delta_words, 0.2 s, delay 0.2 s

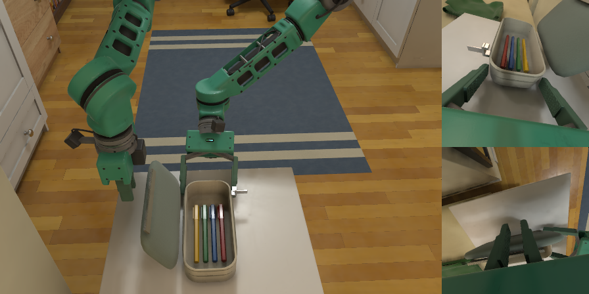R -178 569 481, 0 100 0, -5 0 100, 21. L -29 661 569, -4 45 -89, -100 0 4, 104. Base. Camera 684, 0 68 73, 100 0 0

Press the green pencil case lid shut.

R right 6 down 8 tipaway 0 L right 2 down 1 near 25 ccw 5 close 13 B500500500
